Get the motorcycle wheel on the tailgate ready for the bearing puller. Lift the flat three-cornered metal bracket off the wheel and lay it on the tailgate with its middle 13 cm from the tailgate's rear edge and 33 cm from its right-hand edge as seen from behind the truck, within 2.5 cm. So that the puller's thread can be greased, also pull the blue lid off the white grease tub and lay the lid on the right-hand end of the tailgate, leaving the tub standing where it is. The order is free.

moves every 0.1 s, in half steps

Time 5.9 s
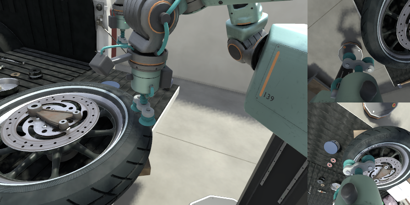C532 R481557440500600500538500408040e543469408 L503561337500600500461500592040e568487307

hold
R500510500498508504500 L497508514508500502500
R499528503494522509500 L491520534521500508500
R498538504491532513500 L487526546528500511500
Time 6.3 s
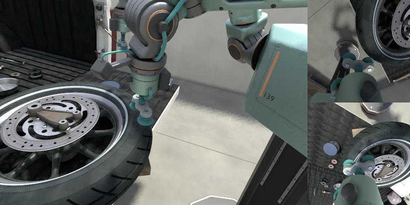C532 R481561441496600497528499404040e543469410 L502564342496599510461490592040e567489303

R496538505493534514500 L487524551531500511500
R500536507491534513500 L487520551532500513500
R501534509490534511500 L489516550532500513500
R500532512489534512500 L489512550532500513500
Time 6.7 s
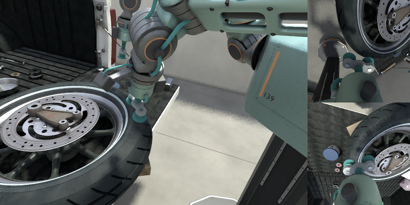C532 R481569442486599493503493400040e541469414 L499568353488594532464466587040e564497293

R500532512489534512500 L489510550534500512500
R500532512489534512500 L488508548534500512500
R500530512489534512500 L490504544534500512500
R501530513489534512500 L491502541534500512500
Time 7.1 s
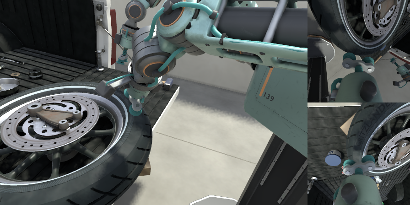C532 R481576445476597490482485403040e539470420 L497569362481584550467446578040e561506284

R501528513488534510500 L492500543533500514500
R501526513486534511500 L493496540532500513500
R501526516486532511500 L493494538534500512500
R501526516485532510500 L494490535534500512500
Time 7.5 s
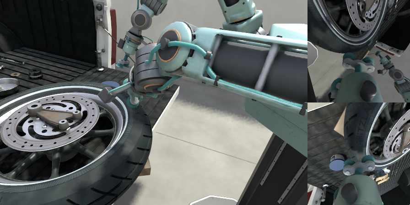C532 R481582448466593487460473412040e537471427 L495568371474568569472427562040e559516278

R501526516485532510500 L494490532532500513500
R501526516485532510500 L495486529532500513500e495558477
R502526518485534510500 L498486527532500513500e496560479
R500524519485532510500 L499484524531500511500e496560483
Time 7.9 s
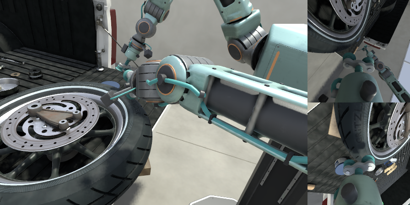C532 R481588452455588487440459431040e534473436 L494565378468545584481411541040e558528273

R500522519485532510500 L500482522532500513500e498562485
R500524519483532511500 L500480519534500512500e500558486
R500524519483532511500 L501480516534502512500e501556490
R499522520482532509500 L501480513532502513500e500558493
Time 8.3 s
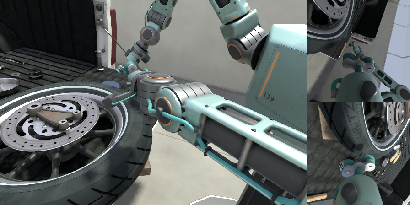C532 R481593456445583488430447452040e532477445 L494560382466521592489402518040e558540271

R499522520482532509500 L504478510532500513500e503558493
R499524520483530511500 L506478506534500512500e506564494
R501522521483530511500 L507478503531500511500
R501522521481532512500 L507476500532500513500
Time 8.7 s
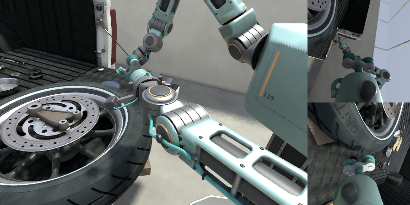C532 R480598461437577491426437477040e530482454 L495555383465497594498400495040e559552269

R500524522481532512500 L509478499534500512500
R499522520481530512500 L510478494534500512500
R499520520483528514500 L511478491532502513500
R500522522481530515500 L513480487532502513500
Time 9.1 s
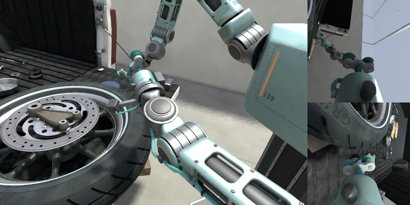C532 R480603465429570496430429503040e529489465 L497550381467471590506404472040e561564270

R500522522480530513500 L515482486532500513500
R500522522481530515500 L515482483533500510500
R500522522481528515500 L515482479533500510500
R500522522481528515500 L515484476532500513500
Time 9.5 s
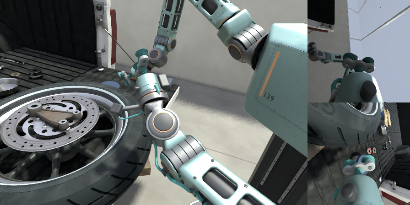C532 R480608470422562502441425529040e530498476 L500546377470449580514414450040e563575273

R500522522481528515500 L517486475532500513500
R500522522480528517500 L519490471532500513500e518560524
R501522521480526517500 L520490468532500513500
R502522522480526517500 L521492465534502512500
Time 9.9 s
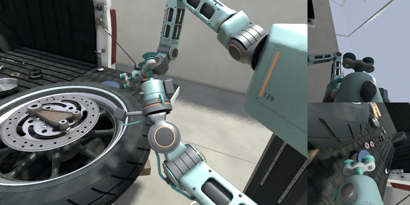C532 R480613474416554510458425550040e533510487 L504544370475429566521430432040e567587277

R502522522481526519500 L520494464534502512500
R502522522481526519500 L520498461532500513500
R504522521481526519500 L522500460532500513500
R504520521481524522500 L522504457534500512500
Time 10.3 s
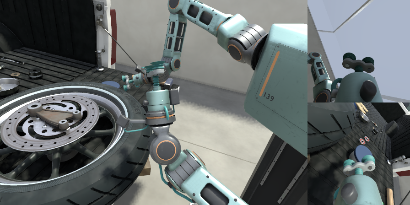C532 R480618478413545519477428566040e538526498 L508544363482415550526447419040e571597282

R505520523481524522500 L524506456534500512500
R505520523481522522500 L524508456531500511500
R507520522480522525500 L525512453531502511500
R510520522481522526500 L525516453534502512500
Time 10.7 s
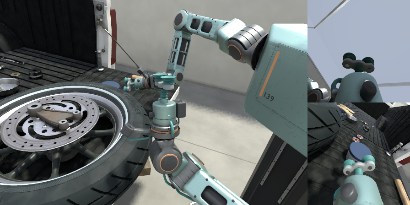C532 R482623484410532529503439579040e548546506 L514546351490404526529472409040e577606290

R512520523482522528500 L525520451534500512500
R512518523482520528500e573608510 L526522452532500513500
R512516523484518527500e578602503 L525524451532500513500
R513510520490514521500e560574497 L518518462525500510500
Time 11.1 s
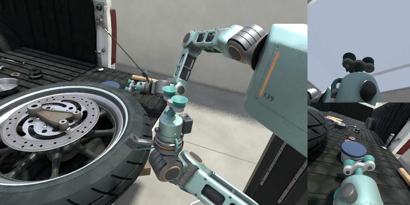C532 R484627489410520539526452584040e563568508 L519551341499400503532496405040e583615302

R508504509495506510500e531536497 L508508483
Re509508499
hold
hold
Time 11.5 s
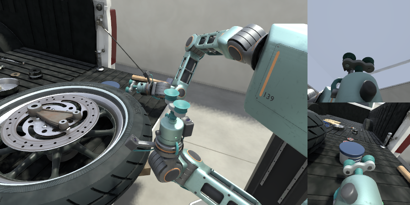C532 R485627489410518540528454584040e567573508 L519552340500400501531499405040e585616306

hold
R500500500
L502498499
hold
